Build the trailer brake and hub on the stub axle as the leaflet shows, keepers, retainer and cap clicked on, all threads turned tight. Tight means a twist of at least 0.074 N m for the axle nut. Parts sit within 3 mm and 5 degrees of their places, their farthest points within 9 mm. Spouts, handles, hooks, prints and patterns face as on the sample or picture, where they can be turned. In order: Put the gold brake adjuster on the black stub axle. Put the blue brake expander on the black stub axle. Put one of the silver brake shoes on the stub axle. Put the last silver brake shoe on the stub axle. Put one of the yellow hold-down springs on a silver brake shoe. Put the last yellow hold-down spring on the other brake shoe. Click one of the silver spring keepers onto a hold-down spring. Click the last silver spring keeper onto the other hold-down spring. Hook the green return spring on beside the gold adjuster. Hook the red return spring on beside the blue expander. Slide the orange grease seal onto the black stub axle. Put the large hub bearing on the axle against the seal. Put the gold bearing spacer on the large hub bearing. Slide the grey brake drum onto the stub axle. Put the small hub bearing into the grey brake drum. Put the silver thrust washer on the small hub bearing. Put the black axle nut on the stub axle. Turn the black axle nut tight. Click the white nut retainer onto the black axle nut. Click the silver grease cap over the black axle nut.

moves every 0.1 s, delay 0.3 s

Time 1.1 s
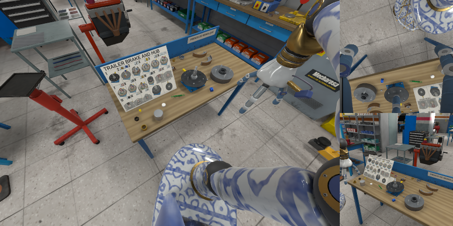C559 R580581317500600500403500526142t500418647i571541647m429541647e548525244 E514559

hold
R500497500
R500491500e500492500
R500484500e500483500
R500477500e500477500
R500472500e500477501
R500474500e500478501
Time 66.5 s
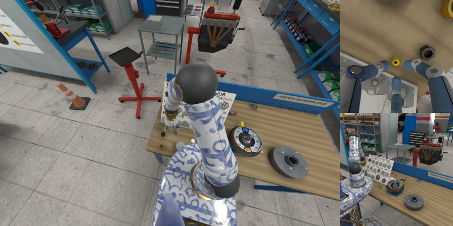C559 R505680333500600500404500526030t500477646i520511647m480511646e517544299 E514559

R500515500
R500509500
hold
hold
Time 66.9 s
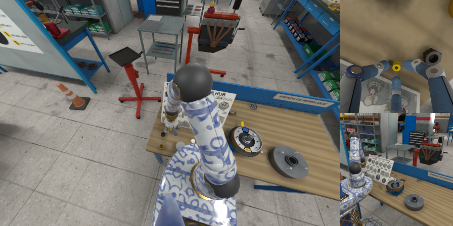C559 R505685333500600500404500526030t500477646i520511647m480511646e516548302 E514559

Rt500502500i497498500m502499500
Rt500504500i495497500m504498500
Rt500504500
Rt500504500i495497500m504498500
Rt500504500i495497500m504497500
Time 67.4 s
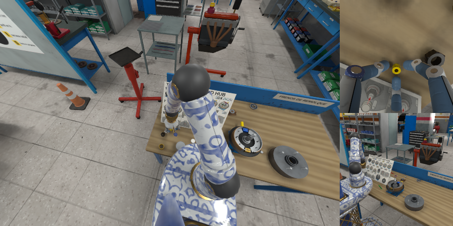C559 R505687333500600500404500526029t500477646i520511647m480511646e515549304 E514559

Rt500504500i495497500m504497500
Rt500504500i495497499m504497500
Rt500504500i495497499m504498500
Rt500501500i498499499m501500500
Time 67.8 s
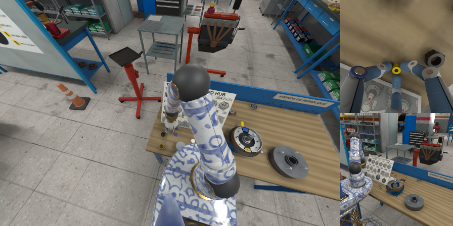C559 R505687333500600500404500526018t500482646i514508647m485509647e515549304 E514559

Rt500505498i493496496m507496496
Rt500509495i487492492m513493492
Rt500513493i483490489m517491489
Rm516491490
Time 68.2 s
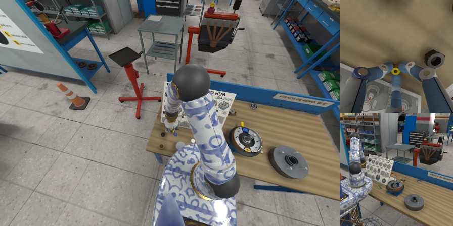C559 R505687333500600500404500526013t500485647i511506647m487507647e515549304 E514559

hold
Ri483492490
hold
Ri483493490m515490491
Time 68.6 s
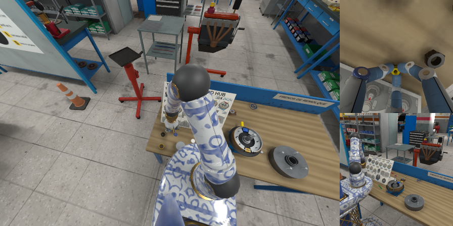C559 R505687333500600500404500526009t500486646i510505646m489507646e515549304 E514559

R501498500
R506490499
R514481497500502500500
R529478495500504500500
R543481494500506500500
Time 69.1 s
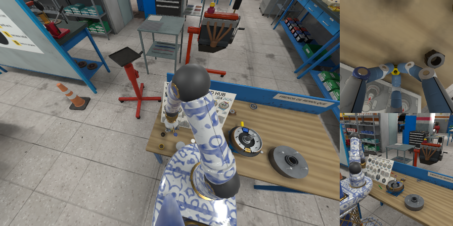C559 R505687333500600500404500526009t500486646i510505646m488507646e515549304 E514559

R550483493500508500500
R552484492499508499500e528485488
R552484491499507499500e527486486
R552483492500507500500e527487485
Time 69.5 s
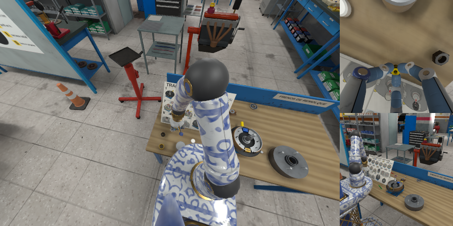C559 R516679331499600501405499531009t500486646i510505646m488507646e524542299 E514559

R553483492500508500500e527488484
R552484491499508499500
R551484491499508499500
R552484491500508499500
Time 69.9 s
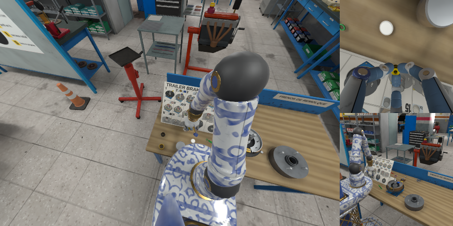C559 R538672327499600501409499541009t500486646i510505646m488506646e537536293 E514559

R553485491500507499500
R553486490499507499500
R552486490499508499500
R552487488499508499500
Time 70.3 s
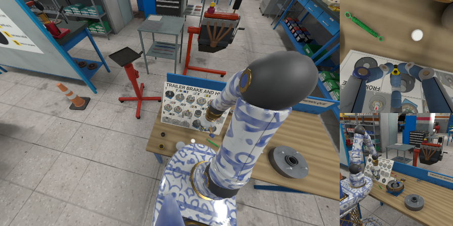C559 R559665323499600501414499552009t500486646i510505646m488506646e547532286 E514559

R552489487500508500500
R552492486500507500500
R551494484500507499500i484494490
R546497484499507499500
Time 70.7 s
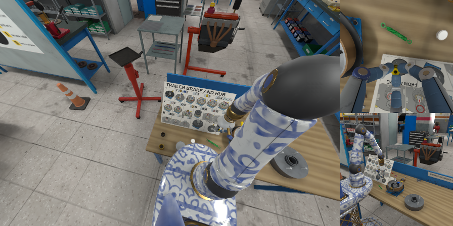C559 R581659318499600500420499561009t500486646i510505646m488506646e554530281 E514559

R534505487499506499500
R522511492
R511509496500501499500
R503504499
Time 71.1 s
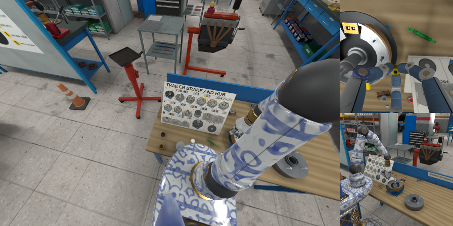C559 R601657311499600500427499569009t500486646i509506646m488506646e562531281 E514559

hold
hold
Ri485494492m516491490
hold
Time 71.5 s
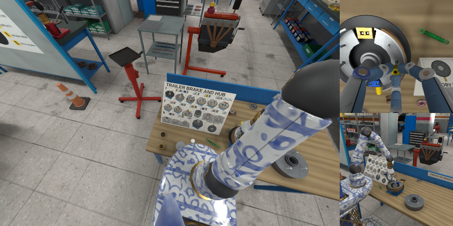C559 R607660309499600500429499571009t500486646i509506646m488506646e566533283 E514559

R500500501501500499500
R500502502502500497500
R499504502502500497500
R499505501t500507496i489496494m511493493
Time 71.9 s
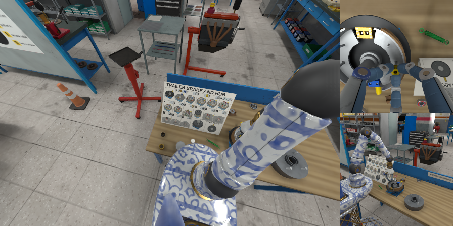C559 R607660309499600500429499571009t500486646i510506646m488506646e566533283 E514559

R500506501
R501506500i489496495
R500506500
R500506500
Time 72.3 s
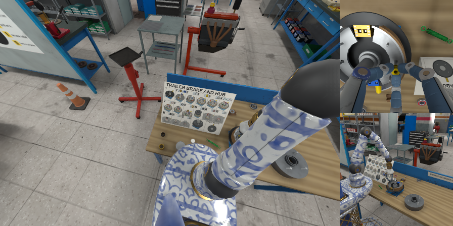C559 R607662310503600502429500571010t500486646i510506646m488507646e565533283 E514559

R500506500e501503506
R500499500t500509496i489496494m514493492e499500499
Ri490496495m515493492
hold
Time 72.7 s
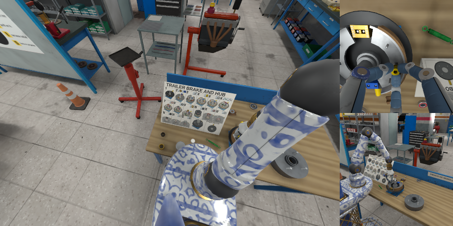C559 R607664310503600502429500571010t500486645i509506646m487506646e567534285 E514559

Ri489495494
hold
hold
Rt500506497i492497496m509495495
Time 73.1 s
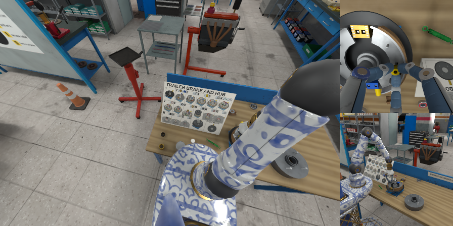C559 R607664310503600502429500571010t500486645i509506646m487507646e567534285 E514559

Rt500501499i498499499m502499499
Rt500499500i501500500m499500500
Rt500499500i501501500m499501500
Rt500498500i502501500m499501500
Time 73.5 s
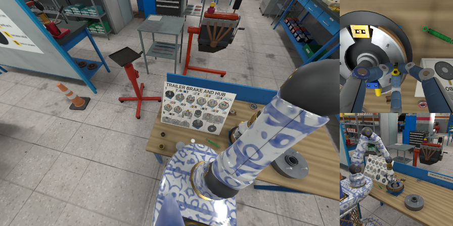C559 R607664310503600502429500571010t500486645i510506646m487507646e567534285 E514559

Rt500498500i503502500m498501500
Rt500497500i504503500m497502500
Rt500498500
Rt500500499i504503501m499501500
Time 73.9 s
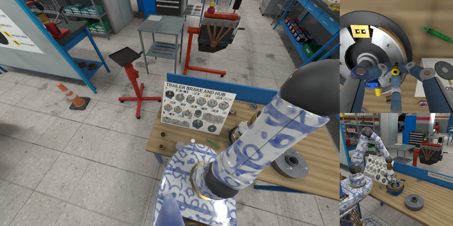C559 R607664310503600502429500571014t500484646i511506646m485508646e567534285 E514559

Rt500501500
Ri504503502
hold
Ri504503502
Ri505503502
hold
R499500500
hold
R499495500t500497500i510506502m498501500
R500482500500499500500t500495500i513507502m497502500
R499468502500497500500i509505501
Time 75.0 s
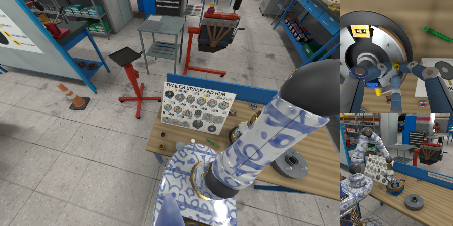C559 R607663310503600502429500571019t500482646i513508645m483509646e567534285 E514559

R497456507500495500500t500497501i501500500
R493450513500492500500i497498499m499501500
R489450520500491500500
R484454527500491500500
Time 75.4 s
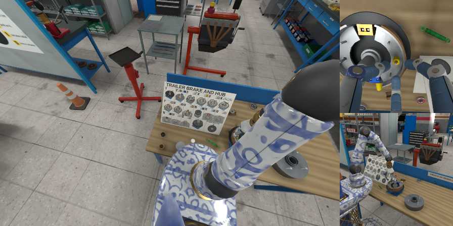C559 R607657310503600503428500569031t500478646i523514647m481510646e563531280 E514559

R481459535500491500500
R478464540500490501500
R477468543500490501500
R475471544500491500500
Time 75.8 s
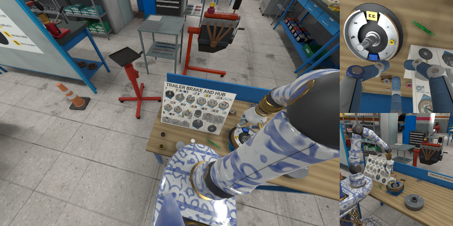C559 R602634320503600503419501559030t500477647i521512646m480511646e554527268 E514559

R474472545500491500500
R474474545500490500500
R475478546500490501500
R474483548501491501500
